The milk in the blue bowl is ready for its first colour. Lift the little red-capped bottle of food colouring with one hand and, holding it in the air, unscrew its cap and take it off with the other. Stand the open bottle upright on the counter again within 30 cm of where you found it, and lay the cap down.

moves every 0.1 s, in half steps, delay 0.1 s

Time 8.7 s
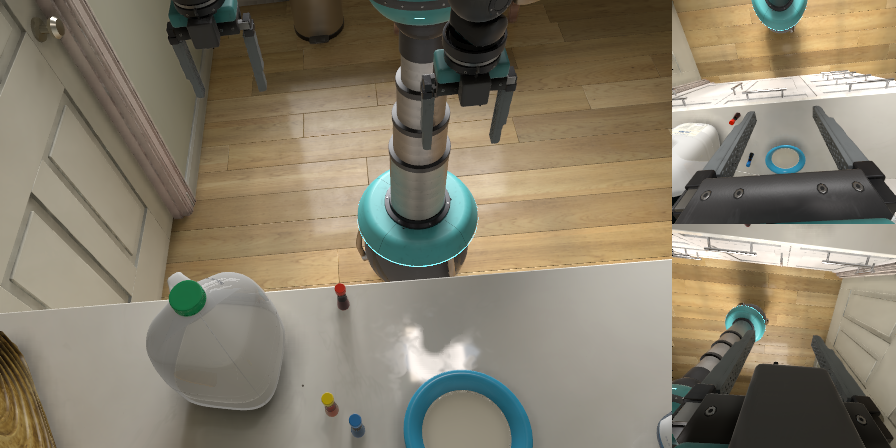C557 R450635398500600500400500497080e425577461 L530645374500600501600500503080e585595411

hold
R500504500 L500504500
R500514500e500514500 L500514500e500514500
R500528500e500528500 L500528500e500528500
R500540500e500538500 L500540500e500538500
R500548500e498544500 L500548500e502544498
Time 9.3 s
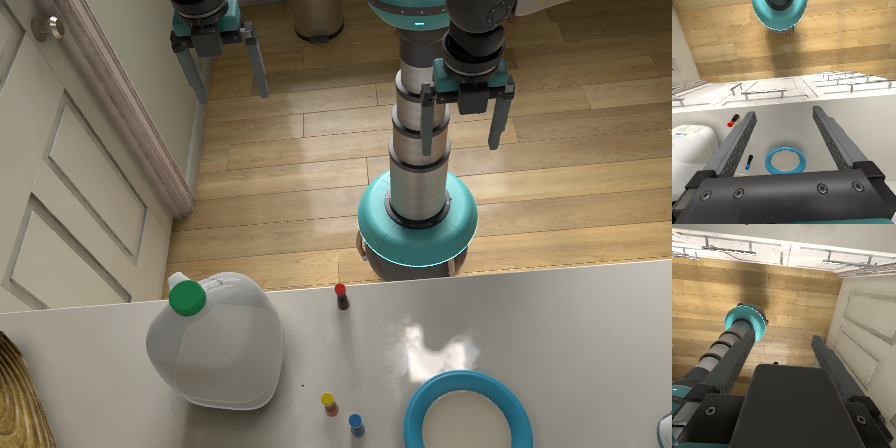C557 R450639398500600500400500497080e425580461 L530649374500600501600500503080e585598411

R500548500e498544500 L500548500e502546498
R500542500e500540500 L500542500e500542500
R500540500e500540500 L500538500e500540500
R500538500e500540500 L500538500e500538500
R500538500e500540500 L500540500e500538500
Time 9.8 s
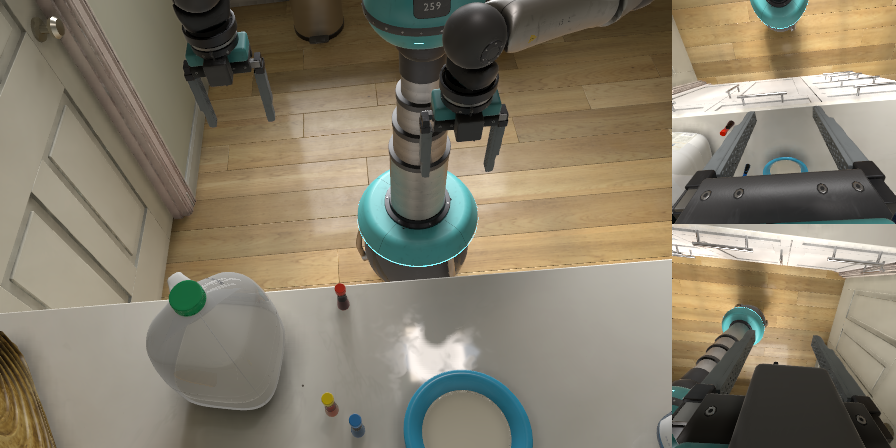C557 R450650398500600500400500497080e425591461 L530660374500600501600500503080e586610411

R500538500e500540500 L500540500e500540500
R500538500e500540500 L500538500e500540500
R500540500e500538500 L500538500e500540500
R500538500e500538500 L500538500e500538500
R500536500e500538500 L500538500e500538500
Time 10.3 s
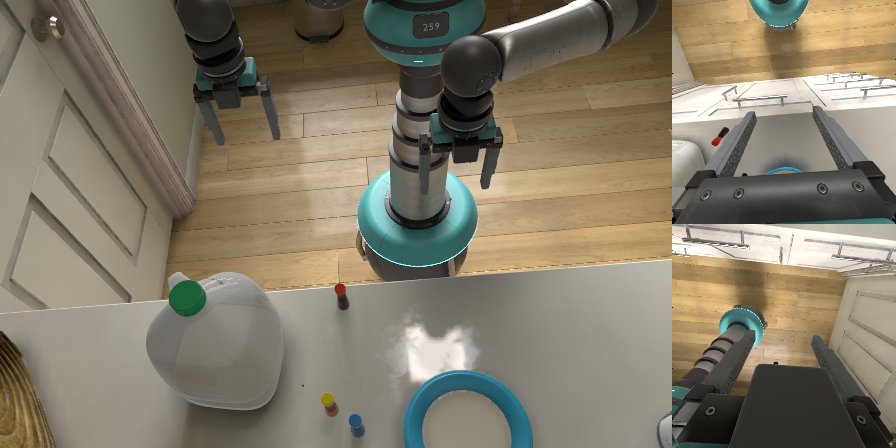C557 R450662398500600500400500497080e425602461 L530672374500600501600500503080e586621411

R500536500e502538500 L500536500e500536500
R500530500e504536500 L500530500e498534502
R500518500e504524500 L500518500e498524502
hold
R500500500
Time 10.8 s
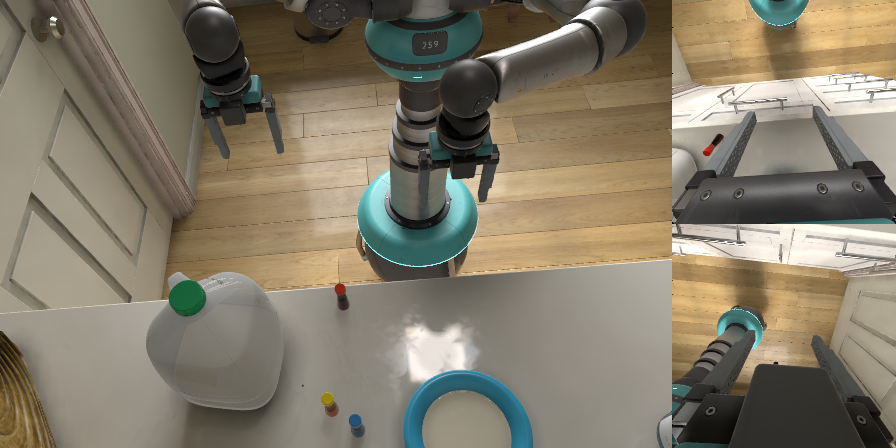C557 R450670398500600500400500497080e425612461 L530680374500600501600500503080e585630411

L500500500
hold
hold
R507508491492500499460 L500502500500522500460
R517514478484500500460 L500502500500548500460
R529522461476498499460 L500500500500574500460
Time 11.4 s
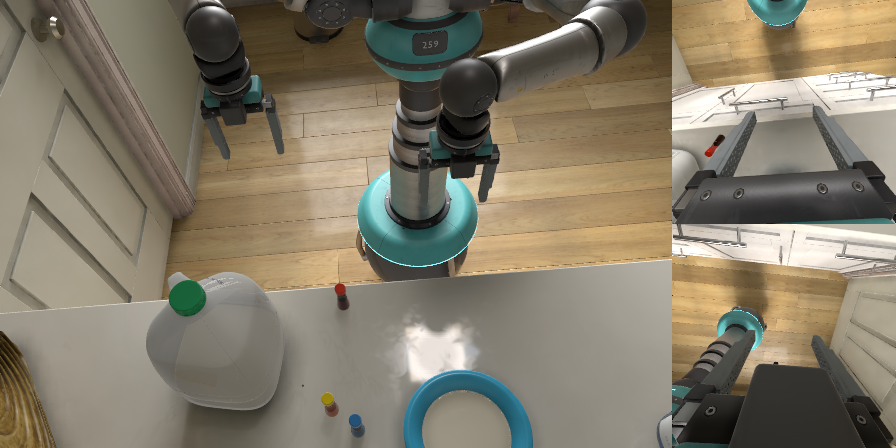C557 R451670397501600497400501497078e425612462 L530680374500600501600500497078e585631411

R541532449470498498467 L500500500500594500462
R546536441466498498500 L500502500500602500500e500506498
R548536435466498498500 L500500500500604500500
R548532435466498498500 L500500500500604500500
R549530433464498498500 L500502500500604500500
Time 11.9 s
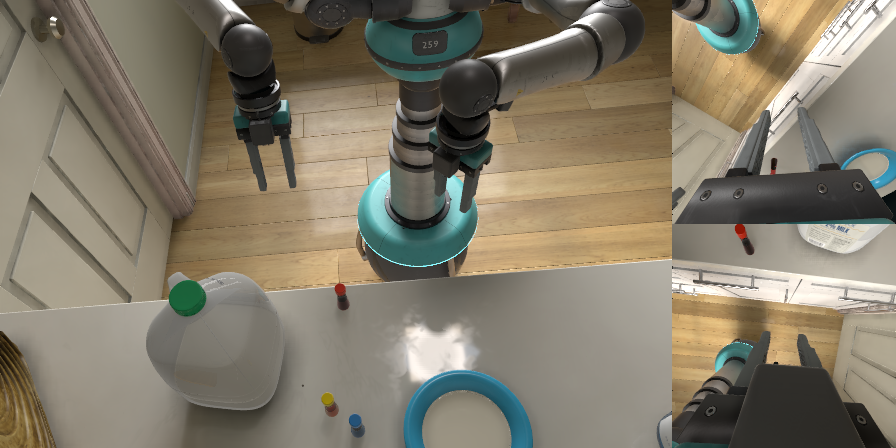C557 R461678384502596471400500495036e425613458 L530679374500600501564501423033e585633410

R547528433464498498500 L500500500500604500500e500504500
R547528431466498498500 L500498500500606500500
R547526431466498498500 L500500500500606500500
R545524433464498498500 L500502498500604500500
R540520438464498498500 L500500500500604500500e498504498
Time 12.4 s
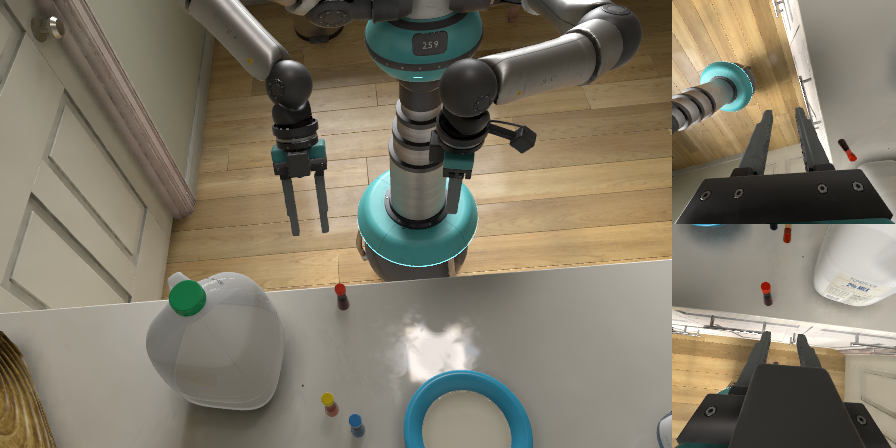C557 R474686365504582442400500493036e432610447 L530680374500600501471501404031e585635410

R535516444466498498500 L500500500500600500500
R525508459472498497500 L500500500500584500500e504496502
R515502474478498497500 L500502500500562500500e503486504
R505500489488500499500 L500498500500532500500
R500500496 L500500500500510500500
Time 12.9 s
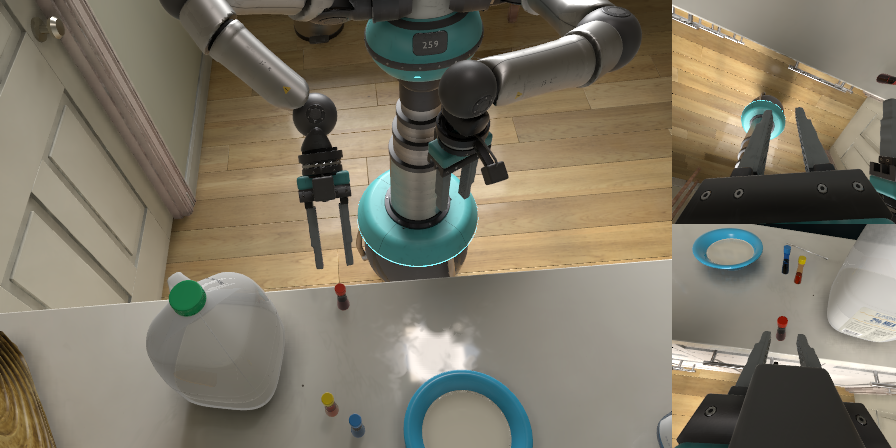C557 R482690353507565424400500491036e433619436 L530680374500600501412500452031e585635410

hold
hold
R501512490
R503526478
R506540467
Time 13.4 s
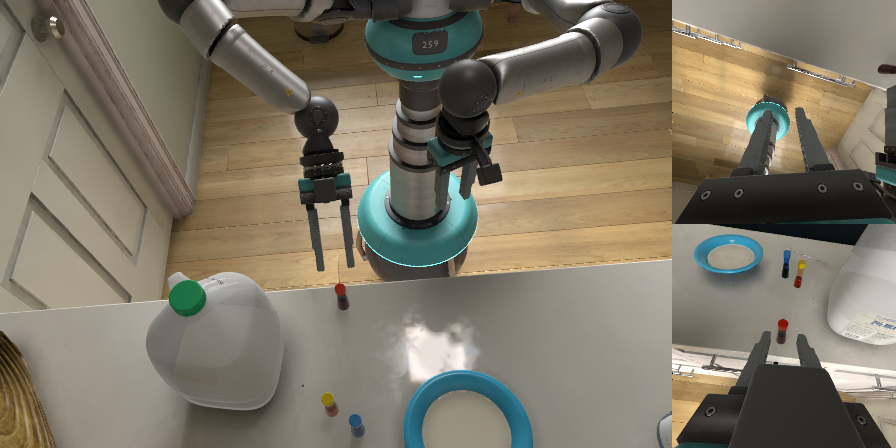C557 R483691352507562422400500492036e433620435 L530680374500600501408500460031e585634410

R507550461
R504550464
R504542470
R502528480
R501516488
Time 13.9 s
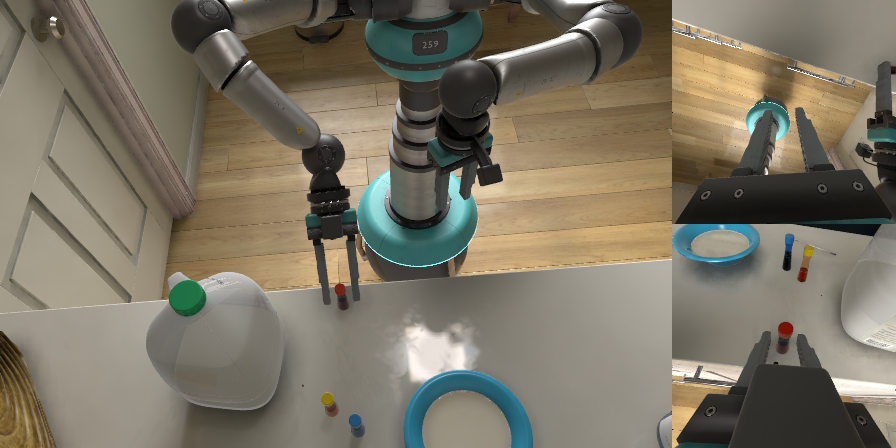C557 R484703342507562422400500492036e438628425 L530680374500600501408500460031e585634410

R499508496
hold
R500500500
hold
R500500500498500500493
hold
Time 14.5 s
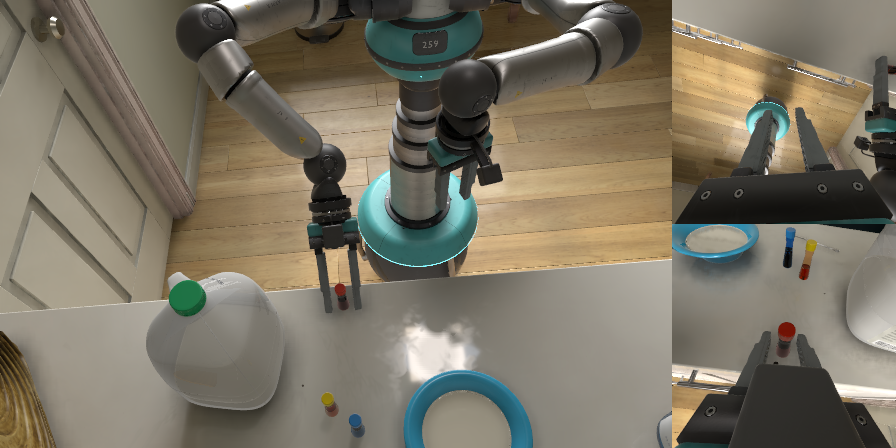C557 R484705341507562422400500492036e438629424 L530680374500600501408500460031e585634410

R500500500500500500500
R500498500500500500493
hold
R500500500500500500493
hold
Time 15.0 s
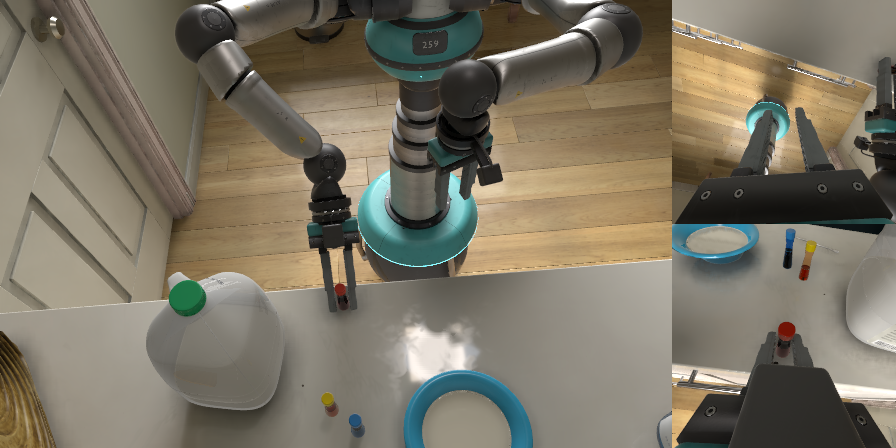C557 R484705341507562422400500492022e438630424 L530680374500600501408500460031e585634410

R500500500500500500493
hold
R500500500500500500493
R500500500500500500504 L498498500500502502500
R500492500500498502500 L493496493496508501500
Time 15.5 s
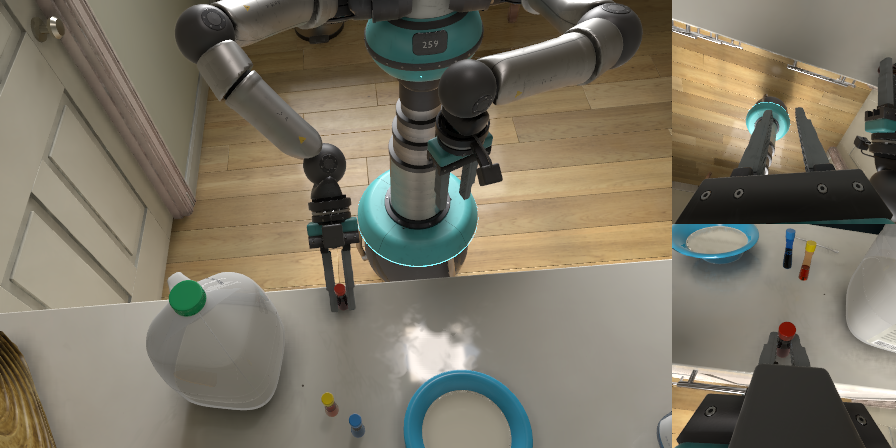C557 R484705341507562422400500492017e438630424 L530680374500600501408500460031e585634410

R502480502500496502500 L486490486494514503500
R503464504495488505500 L473482476492522503500
R503452504493480507500 L462476467489528505500
R507446505493474509500 L454474464487530504500
R511444505491474511500 L454474462487530504500
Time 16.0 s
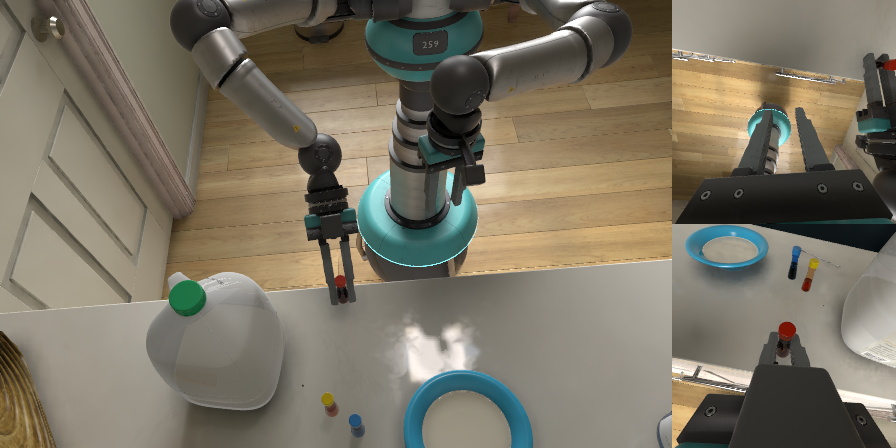C557 R485698341511559420402496483017e436626428 L524676369496600495403495475031e580633410

R523448509491474511500 L457474460486532502500
R533460510491474509500 L455476458486530502500
R545482508491474509500 L453482458486530502500
R554502505491472511500 L455488458486530502500
R554508503491472511500 L460498461486530500500
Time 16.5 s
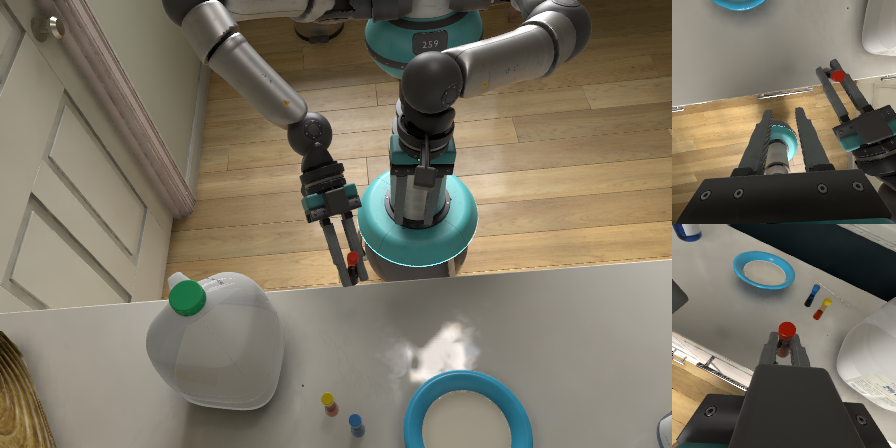C557 R492686344526554420410485460017e435620433 L512670358491598485400491505031e565630411

R546504502491474509500 L468506468484528500500
R532502500493478507500 L478512479486524500500
R520500500495484505500 L490512487490518501500
R510500501498490504500 L497508494494510499500
R502500500 L500502500498504500500
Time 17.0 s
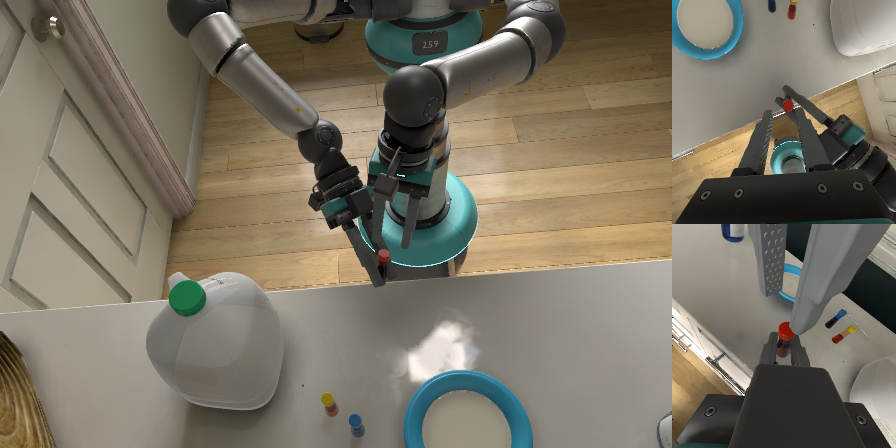C557 R503688344539551423422474443017e437622429 L504671351485596476405493529031e559632411

hold
L500500500
L498502500
L496510500
L494520497
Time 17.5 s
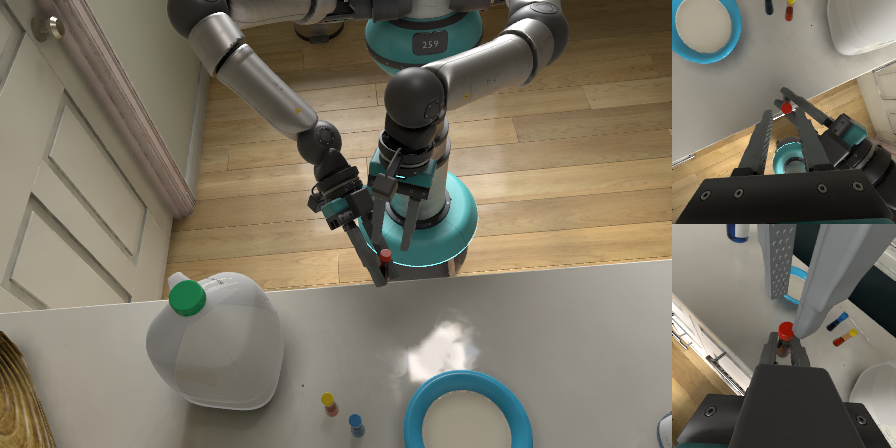C557 R503688344540551424423473442017e437622429 L504672351485596475405493531031e560632411

L494528497
L494530497e498508498
L497524496
L497512496
L498506498502500500500
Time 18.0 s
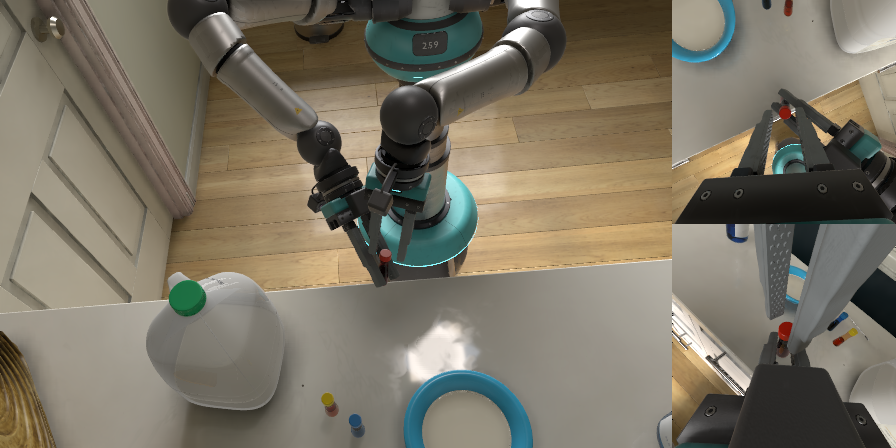C557 R503688344540551424423473442017e437623429 L503678350485596475405494531031e559635410

hold
hold
hold
R500500500500500500492 L500500500500500500492
hold
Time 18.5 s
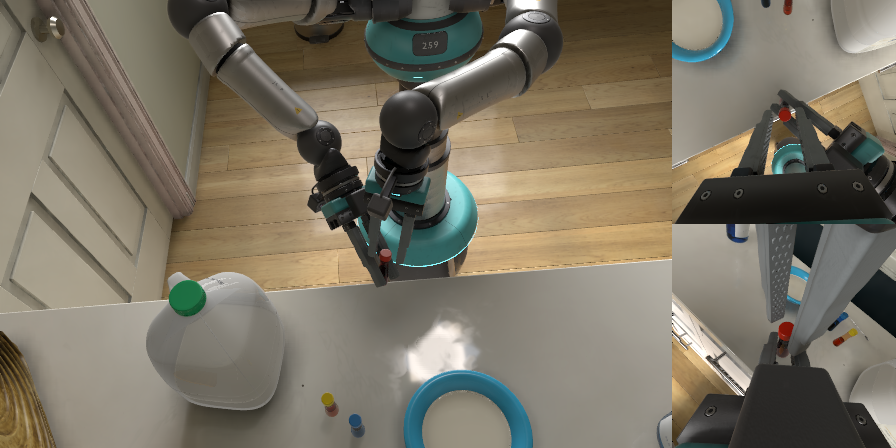C557 R503688344540551424423473442017e437622429 L502679350485596476405493531031e559635410

hold
L500500500500500500492
hold
L502500500498500500493
hold
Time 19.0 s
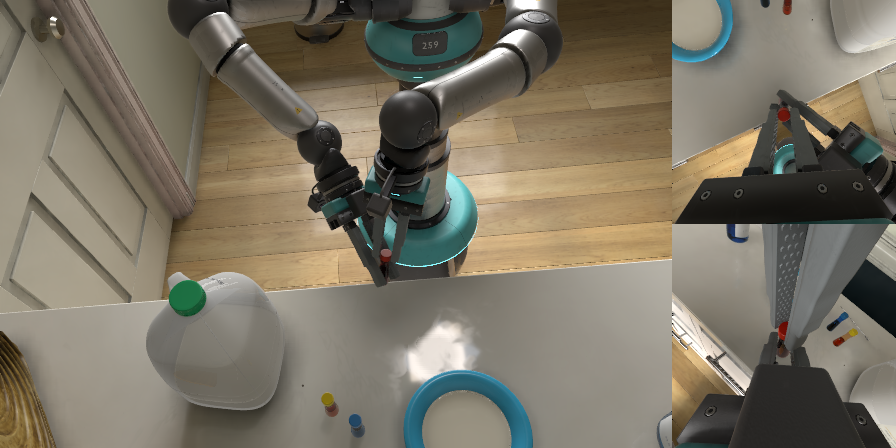C557 R504688344540551424423473442017e437622429 L502679350485596476405493531017e558635410

L502500500500500500493
L500500498502492500500
L500500498503478504500
L500498500507458511500
L502500500508438515500
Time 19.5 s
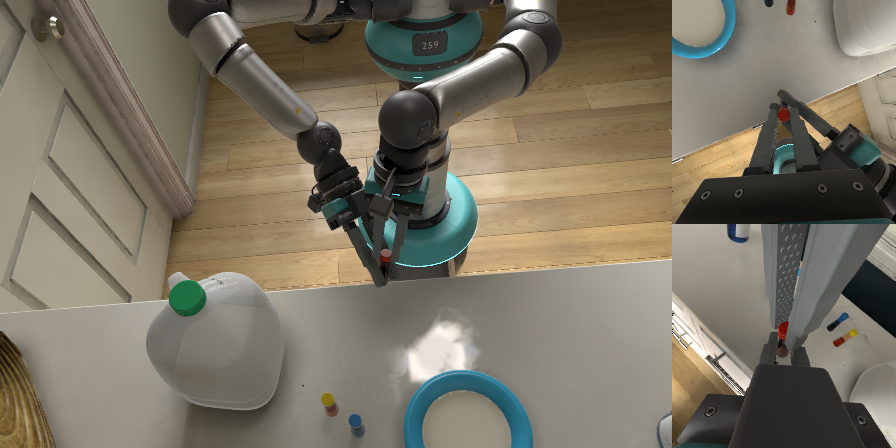C557 R504688344540551424424473441017e437622429 L502679350485596476403491525017e559636410

L502500500512420520500
L502500498513406524500
L502500498515400524500e498494502
L502500500515400524500
L502498500515398526500
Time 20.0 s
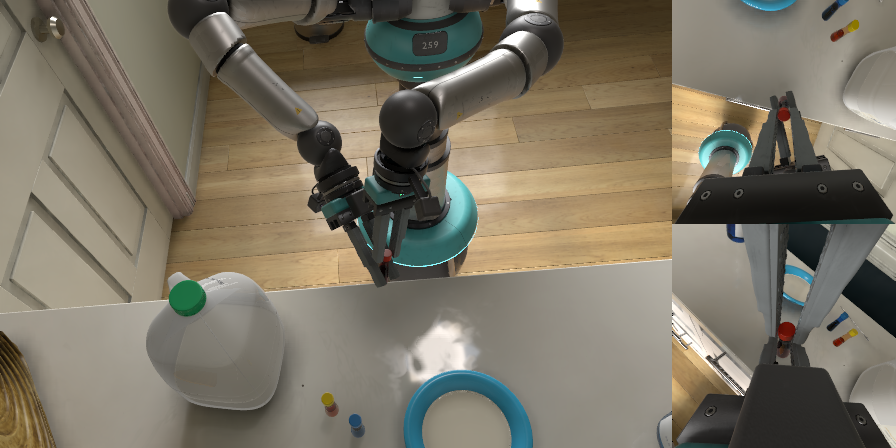C557 R504688344540552424423473442016e437622429 L502679350485596476416475451017e559636410

L502500500515398526500
L502500498515398526500
L502500500515400524500e498496502
L502500500515400524500
L502498500515400526500
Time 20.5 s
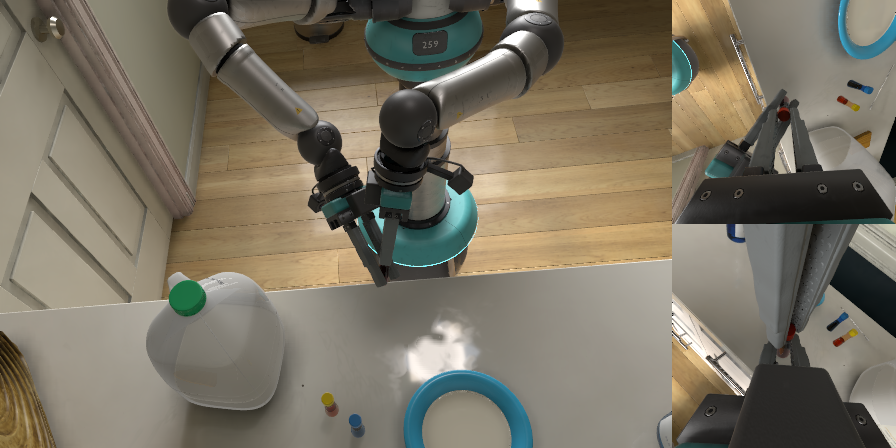C557 R504688344540551424423473442016e437622429 L502679350485596476498475403017e559636410

R498500500 L502498500515398526500
L502500500515398526500e502496500
R498502500500502500500 L502500500515400524500
L502500500515400524500
R498500500 L502498500515398526500
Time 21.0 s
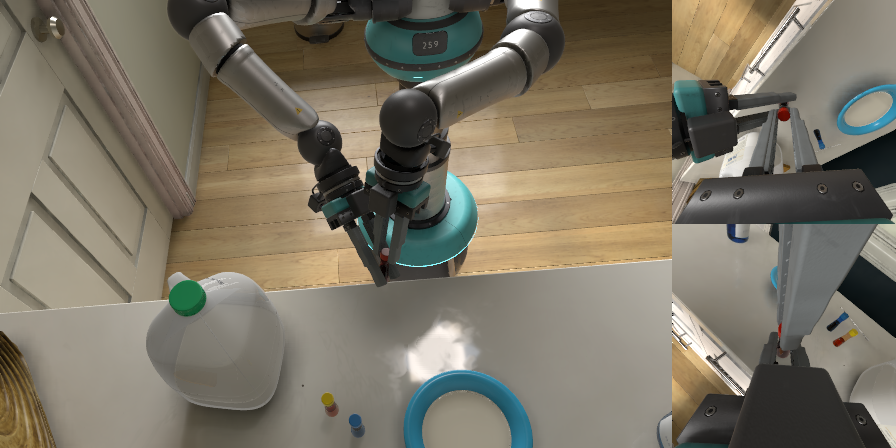C557 R504688344540551424423473442016e437623429 L502679350485596476582498442017e559635410

L502498500515398526500
L502500500515398526500e502494500
L500500500515398526500
L502498500515398526500
L502498500515400524500
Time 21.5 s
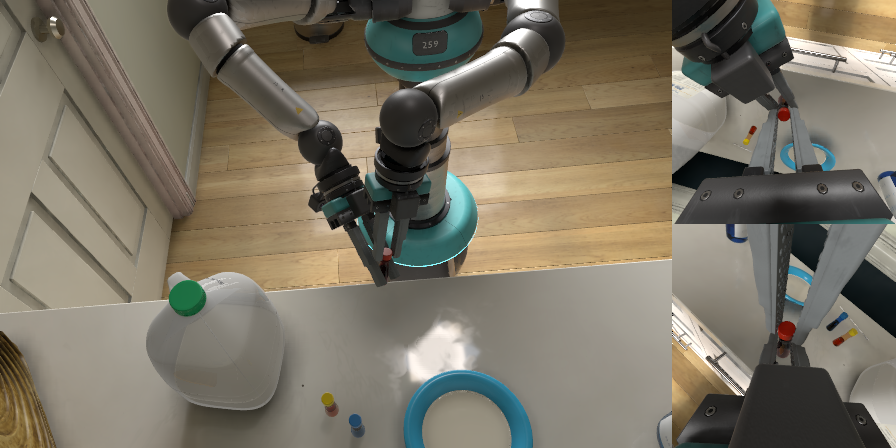C557 R504688344539551424423473442016e437623429 L502678350485596476591523534017e559635410

L500500500515400524500
L500500500515398526500e502492502
L502500500515398526500
L502498500515400526500
L500496500513414522500
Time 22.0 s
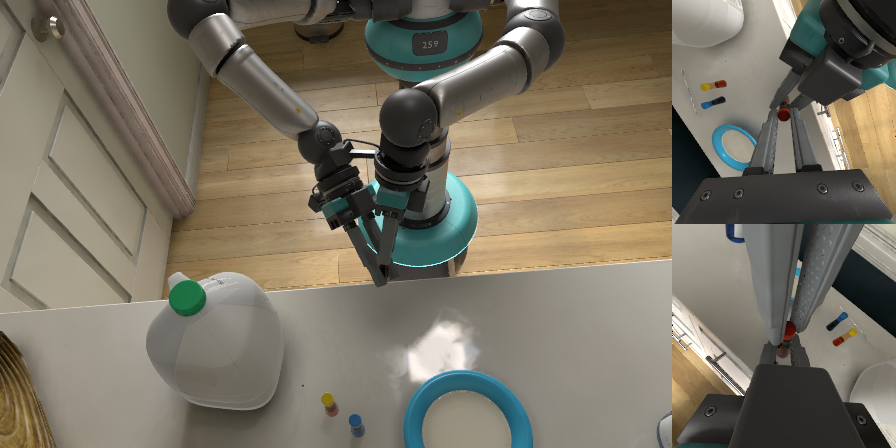C557 R503688344539551424423473442016e437623429 L502678350485596476518527595017e559635410

L500494502508440515500
L502494502505466509500
hold
hold
hold
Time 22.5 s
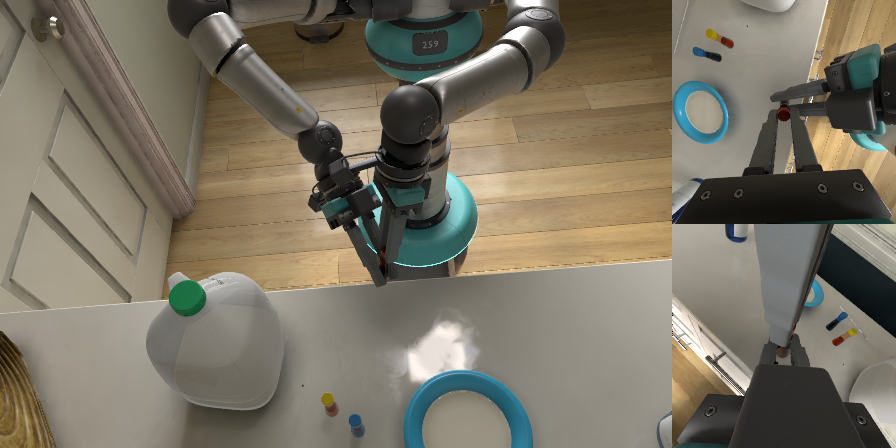C557 R503688344539551424423473442016e437622429 L503677350485596476468519593017e559634410

R500500500500500500505 L500488502500500500505
L503478506
R498506498500500498500 L507474509502498500500
R495514495502502498500 L513478506504496500500
R481520492504504497500 L536490498506494499500
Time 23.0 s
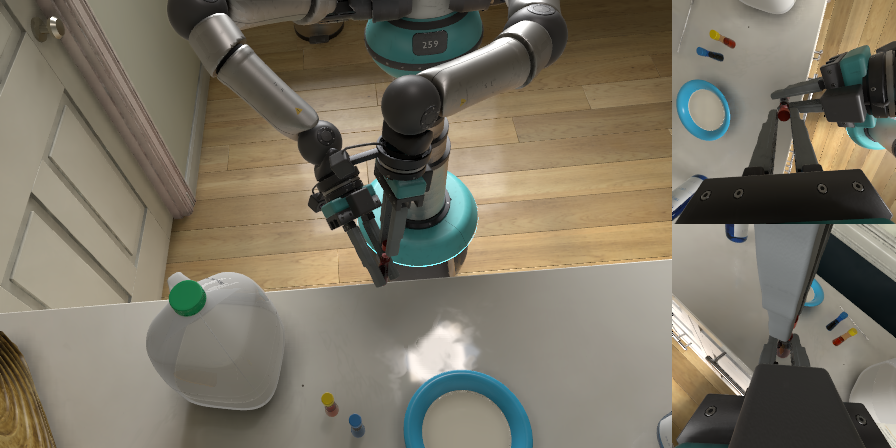C557 R503688344539551424423473442017e437623429 L504673351485596476468518593017e560633411

R469518490509504495500 L563504494508494499500
R459510491509506493500 L578526485508492499500
R451500492509506493500 L585544480508492499500e560522489
R446496493509506493500 L585554480508492499500e561522493
R448496494511506493500 L587554481508492499500
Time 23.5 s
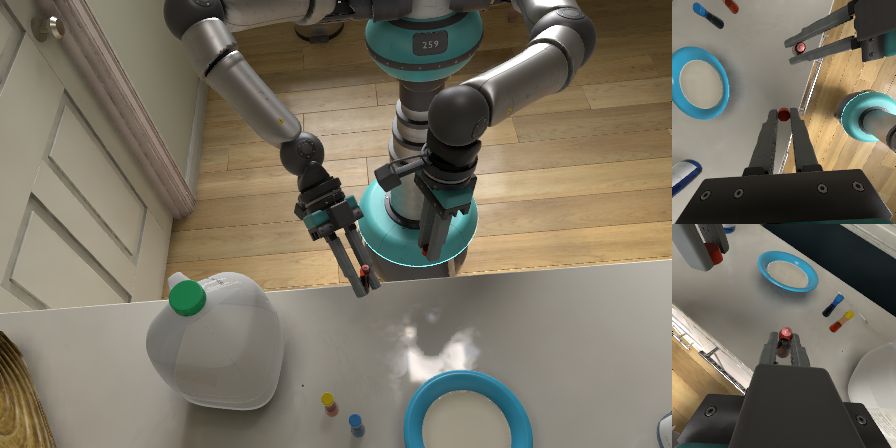C557 R494691342539554426419481444017e434624431 L520677349487598482462512592017e571635409

R453506492511506495500 L585554482510492499500
R455516490509506495500 L583556482508490499500
R467530492509508493500 L581558484508492497500
R482542496509508493500 L574560487508492497500
R493544495509506495500 L558560489506492499500
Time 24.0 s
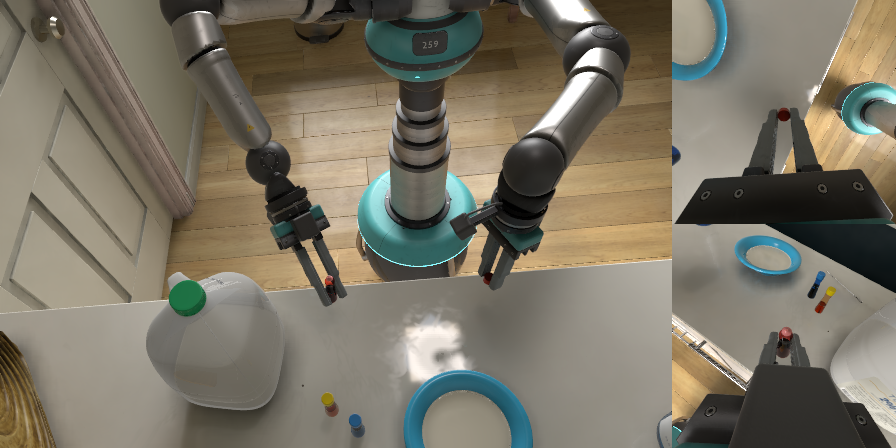C557 R482694340538559428415492448017e433623433 L543693344490599489455505589017e584643408

R497540496509506495500 L541560493506492499500
R500532498507504495500 L525552497506492497500
R500524498504502497500 L512544497504494499500
R498516500502502498500 L504530499502496498500
R500510500 L502518500
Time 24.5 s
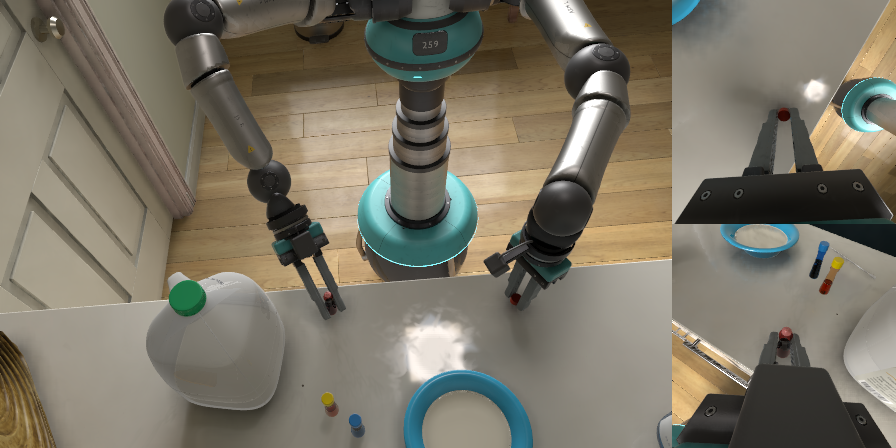C557 R481704339538562431413499451017e433628429 L553708342492599494449501586017e585651408

L498506500500500500500
L500504500
hold
hold
R500506500502500500519 L500504500502500500523
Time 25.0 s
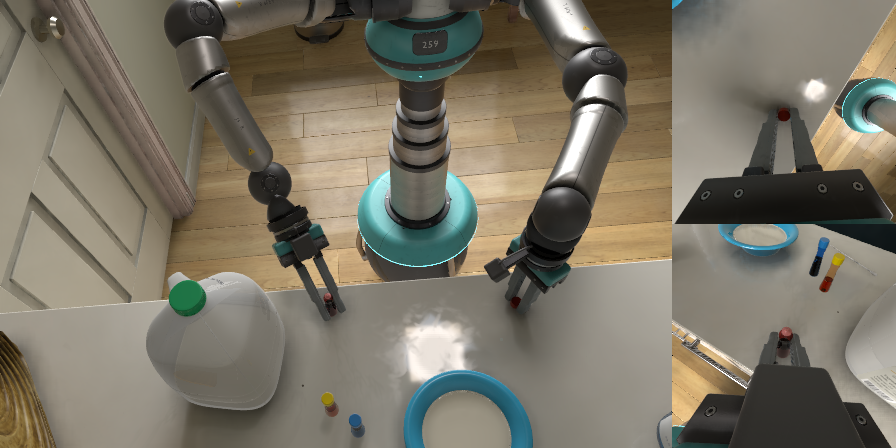C557 R481705339537561431412499452017e433629429 L554709342492600494448501585017e585652408

hold
R500504500 L498502500
hold
hold
hold
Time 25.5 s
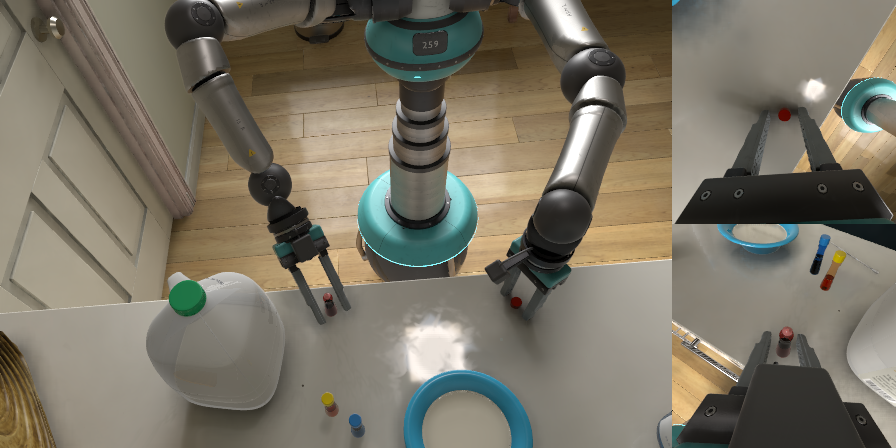C557 R481706339537562431412500452036e433629429 L554710342492600495448500585039e584652408

R495488507 L500488500
R487466523 L502464502
R481444538 L504438502
R476432547 L505422505e503454506
R476434545 L504426502
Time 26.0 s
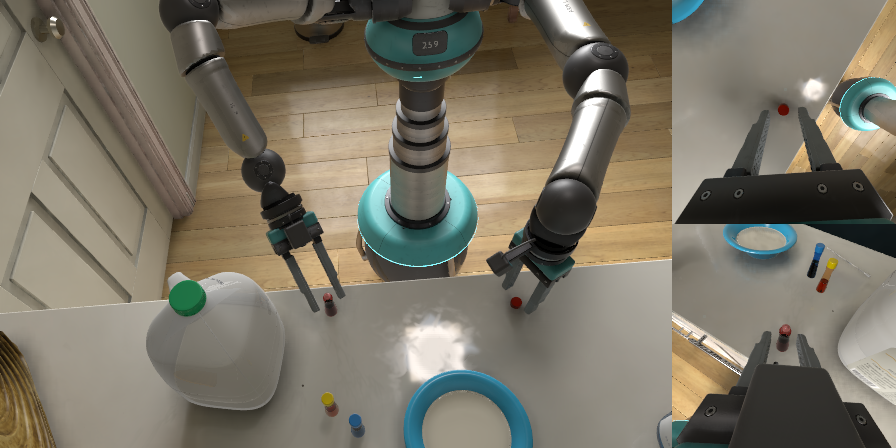C557 R478699343537562431412499452036e432623434 L554703343492600495448500585040e585648408

R479444538 L504438502
R485464524 L502460502
R495484509 L502482500
hold
hold
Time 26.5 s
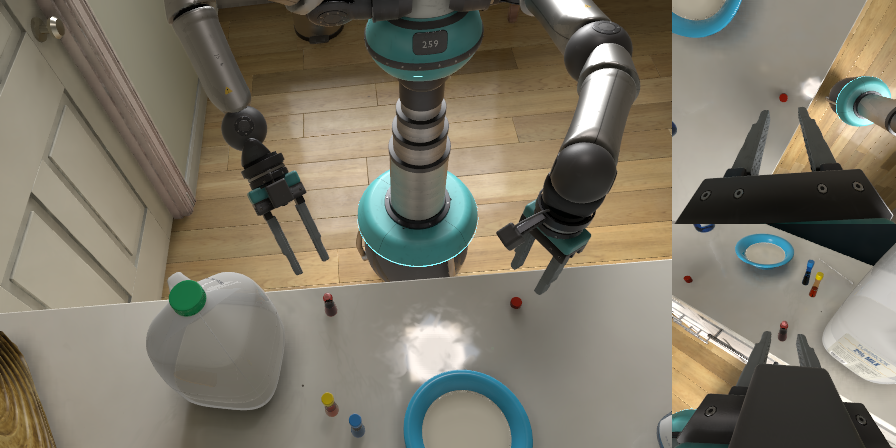C557 R474686352537562431412499452036e433611445 L555689343492600495448500585040e583640408

hold
R500500500
L500500500
hold
hold
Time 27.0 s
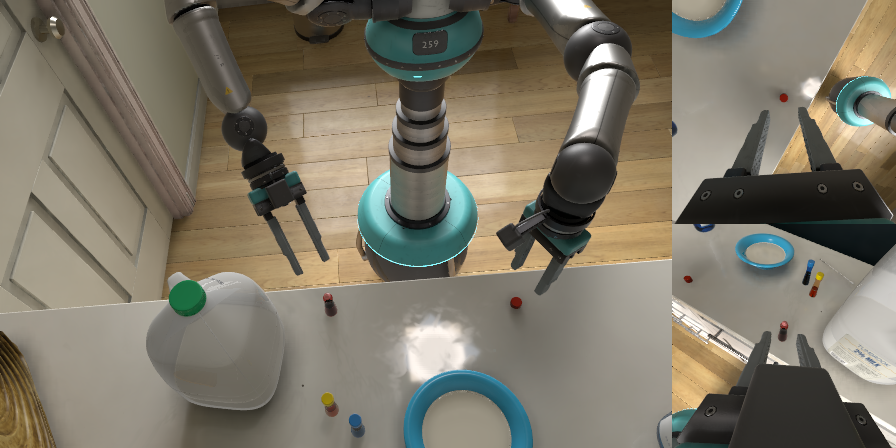C557 R474686351537562431412499452036e433610445 L555689343492600495448500585040e583640408

hold
hold
hold
hold
hold
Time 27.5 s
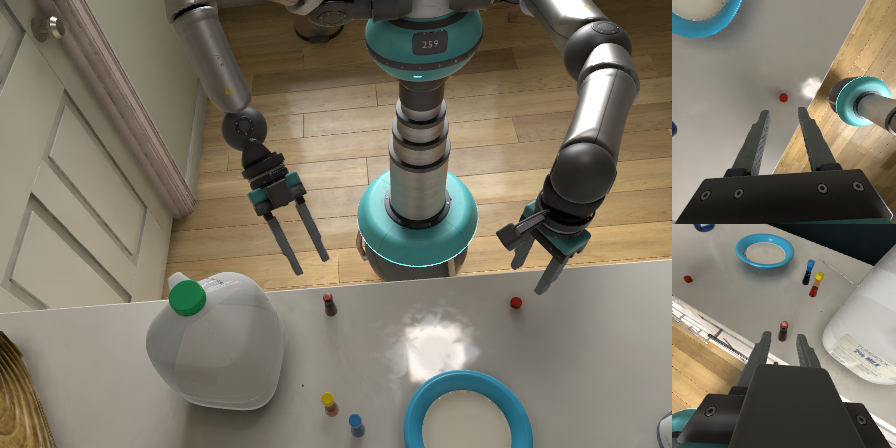C557 R474686351537562431412499452036e433610445 L555689343492600495448500585040e583640408

done
